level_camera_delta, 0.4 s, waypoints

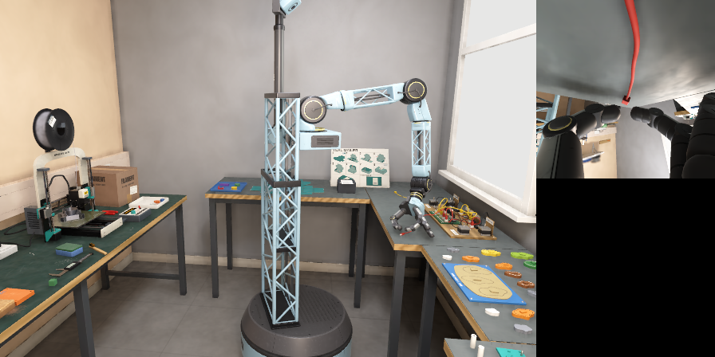R 639 608 1646, -48 67 -56, 67 -12 -73, 15, tips 0 -20 158, 30 123 159, 0 18 160, -30 124 157. Base. Camera 635, 0 21 98, 100 0 0

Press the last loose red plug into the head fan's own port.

R500509498499498498501t500500500i500502498m500500500r500499500 B500500500
